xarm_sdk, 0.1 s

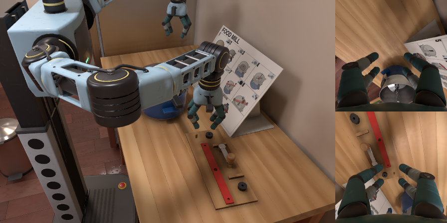R 489 -237 153, 0 1 -100, -99 16 0, 33, tips 18 -25 131, 19 24 131, -19 25 131, -19 -25 131. L 461 287 235, 0 0 -100, 88 -48 0, 52, tips 19 34 131, 19 -34 131, -19 -34 131, -19 34 131. Base. Camera 319 -849 680, 7 79 -61, 100 -9 0
right.set_servo_cartesian([488.9, -236.7, 153.5, 179.8, 0.7, -98.9])
right.set_gripper_position(251)
right.move_thumb(18.4, -24.8, 131.2)
right.move_index(18.6, 24.3, 131.2)
right.move_middle(-18.6, 24.5, 131.2)
right.move_ring(-18.6, -24.8, 130.8)
left.set_servo_cartesian([461.3, 286.9, 234.7, -179.9, 0.0, 61.6])
left.set_gripper_position(394)
left.move_thumb(18.8, 34.2, 131.1)
left.move_index(18.6, -33.8, 130.7)
left.move_middle(-18.6, -34.2, 130.9)
left.move_ring(-18.6, 33.7, 131.1)
base.move(0.0, 0.0, 0.0)

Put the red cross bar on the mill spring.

right.set_servo_cartesian([510.6, -309.9, 111.9, 180.2, 0.2, -88.9])
right.set_gripper_position(240)
right.move_thumb(18.4, -24.0, 131.2)
right.move_index(18.6, 23.6, 131.2)
right.move_middle(-18.6, 23.8, 131.2)
right.move_ring(-18.6, -24.7, 130.8)
left.set_servo_cartesian([461.5, 287.0, 234.6, -179.8, 0.1, 61.6])
left.set_gripper_position(397)
left.move_thumb(18.8, 34.7, 130.5)
left.move_index(18.6, -34.1, 130.8)
left.move_middle(-18.6, -34.5, 130.9)
left.move_ring(-18.6, 34.0, 131.2)
base.move(-0.1, 0.1, 0.0)
